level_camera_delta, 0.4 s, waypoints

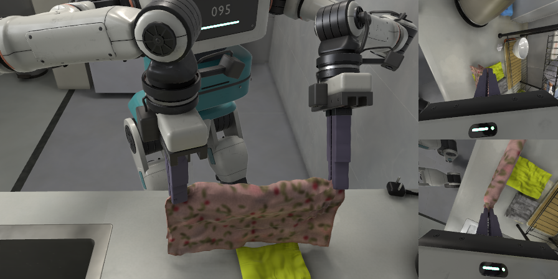R -41 393 353, 0 100 0, 35 0 -94, 3. L 219 395 383, 2 78 -62, 2 -62 -78, 3. Camera 551, 1 63 78, 100 -2 0

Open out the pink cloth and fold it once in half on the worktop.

R500500500500500500497 L500500500500500500497
